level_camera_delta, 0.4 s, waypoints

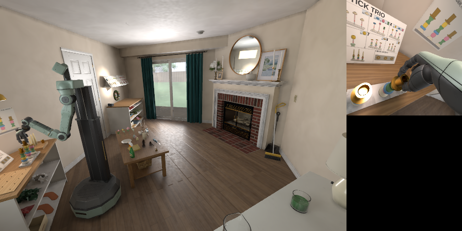R -1606 636 1386, 0 100 1, -97 0 24, 3, tips 4 40 149, 36 71 150, 8 54 84, -14 50 74. Base. Camera 853, -1 29 96, 100 4 0

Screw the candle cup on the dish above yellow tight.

R500500500499499500497t517510497i491490495m500500500r500500499 B500500500
